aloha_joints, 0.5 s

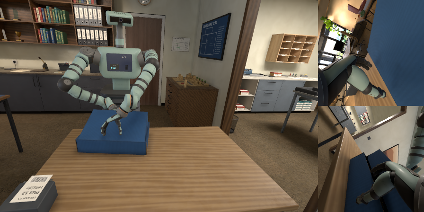R joints 54 28 -112 108 -24 -69 112, 311 41 73, 49 28 -82, 40 77 50, 70, tips 13 -2 105, 18 81 105, 4 80 105. L joints 89 18 -124 53 -8 31 67, 558 -1 128, 25 -2 -97, 6 100 0, 70, tips 13 2 104, 18 -81 105, 4 -80 105. Torso joints 371. Base. Camera 1305 132 566, -93 14 -35, 13 99 5
[1.545, 0.319, -2.164, 0.918, -0.134, 0.547, 1.173, 0.87, 0.013, 0.002, 0.104, 0.018, -0.081, 0.105, 0.004, -0.080, 0.105, 0.939, 0.493, -1.946, 1.888, -0.410, -1.199, 1.960, 0.87, 0.013, -0.002, 0.105, 0.018, 0.081, 0.105, 0.004, 0.080, 0.105, 0.371, 0.000, 0.000, 0.000]

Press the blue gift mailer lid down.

[1.748, 0.531, -2.211, 1.469, -0.060, 0.356, 1.309, 0.87, 0.013, 0.002, 0.104, 0.017, -0.080, 0.105, 0.004, -0.080, 0.105, 0.941, 0.492, -1.947, 1.885, -0.400, -1.196, 1.956, 0.85, 0.013, -0.002, 0.105, 0.019, 0.076, 0.106, 0.002, 0.080, 0.105, 0.371, 0.000, 0.000, 0.000]
